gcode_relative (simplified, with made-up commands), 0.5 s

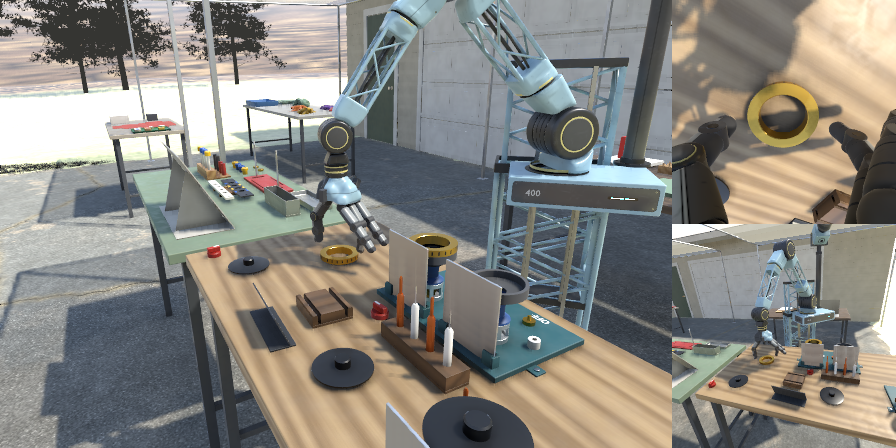R 368 -530 916, 1 2 -100, 31 95 2, 118, tips 0 -72 176, 30 123 159, 0 69 178, -30 125 157. Base. Camera 1430 -121 1362, -88 -34 -33, -36 93 -3

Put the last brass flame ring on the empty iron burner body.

G91 G1 X0.1 Y-0.5 Z-26.7 A0.0 B0.0 C0.0 S112.7
M100 (thumb) 0.0 3.2 -0.6
M100 (middle) 0.0 -2.8 0.0
M100 (ring) 0.0 -1.1 0.6
